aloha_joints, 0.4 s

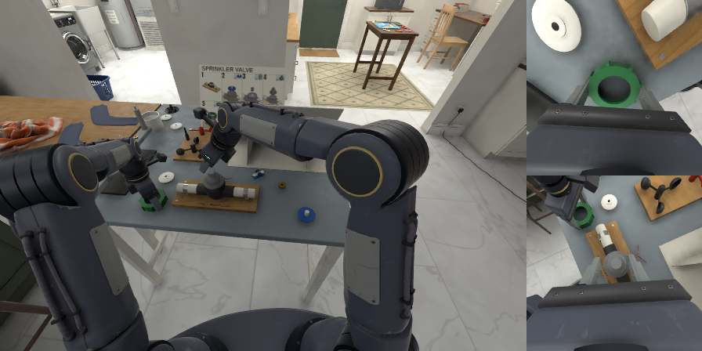R joints -38 39 -9 75 5 48 148, 541 113 172, 28 46 -84, 86 -52 0, 50. L joints -5 40 -26 77 -3 61 112, 542 339 14, 0 0 -100, -81 -59 0, 83. Torso joints 390. Base. Head -6 46. Camera 53 -7 605, 69 -7 -72, -10 -100 0
[-0.079, 0.695, -0.453, 1.343, -0.060, 1.063, 1.962, 0.75, -0.671, 0.689, -0.150, 1.305, 0.089, 0.836, 2.584, 0.45, 0.390, 0.000, 0.000, 0.000, -0.099, 0.799]

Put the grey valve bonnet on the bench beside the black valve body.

[-0.079, 0.696, -0.452, 1.345, -0.060, 1.061, 1.960, 1.00, -0.671, 0.689, -0.150, 1.305, 0.089, 0.836, 2.584, 0.45, 0.390, 0.000, 0.000, 0.000, -0.098, 0.799]
